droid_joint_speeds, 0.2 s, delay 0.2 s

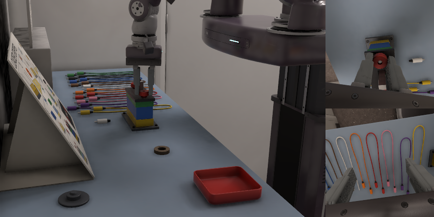R joints 52 9 27 121 0 22 -52, 234 -413 1059, 0 0 -100, 0 100 0, 94. L joints -45 31 39 84 0 26 -65, 339 -90 962, 0 0 -100, 94 -34 0, 27. Torso joints 835. Base. Camera 671 1015 1264, -32 -90 -29, -94 33 1

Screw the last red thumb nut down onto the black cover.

[0.00, 0.00, 0.00, 0.00, 0.00, 0.00, 0.00, 0.00, 0.00, 0.02, 0.00, 0.00, 0.02, -0.01, -2.08, 0.76, 0.000, 0.000, 0.000, 0.00]
